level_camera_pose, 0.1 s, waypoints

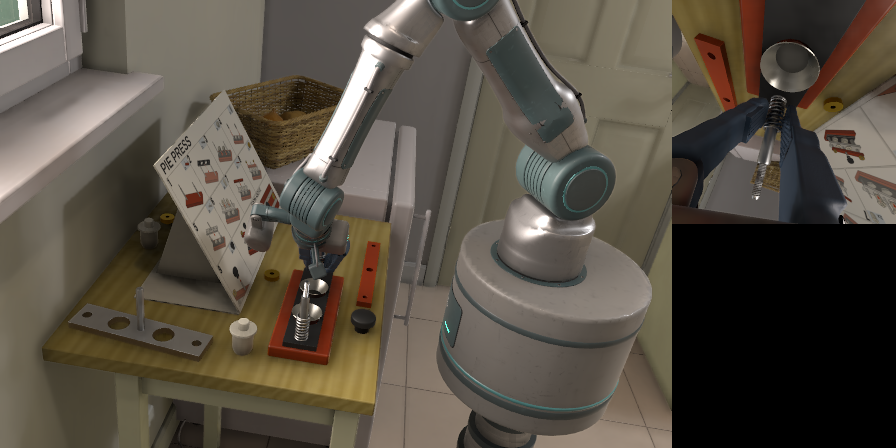R 30 645 1042, 7 80 59, -99 0 12, 21. Base. Camera 710, 5 47 88, 99 -11 0
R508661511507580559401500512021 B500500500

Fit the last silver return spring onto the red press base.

R508662511507581559401500511033
